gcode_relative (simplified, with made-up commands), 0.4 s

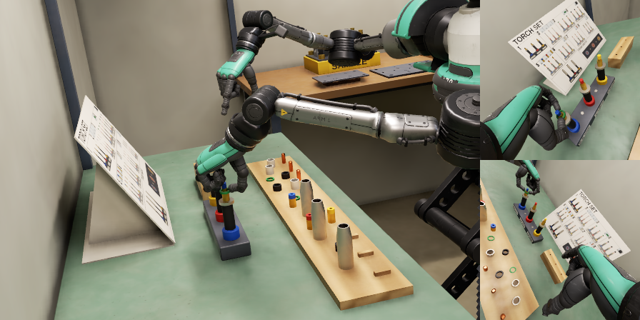R 530 -288 183, 0 0 -100, 86 51 0, 71, tips 15 -12 123, 15 105 124, 6 43 74, -9 40 66, -21 39 60. L 650 92 108, -6 -17 -98, -87 50 -4, 7, tips 18 -31 106, 18 -62 108, 6 -44 64, -10 -42 57, -22 -41 52. Base. Camera 774 1106 519, -15 -93 -32, -97 20 -12

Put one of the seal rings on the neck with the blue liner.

T1 G91 G1 X0.0 Y0.0 Z0.0 A0.0 B0.0 C0.0 S71.0
T2 G91 G1 X0.9 Y0.9 Z-2.7 A3.0 B-2.2 C0.0 S0.0
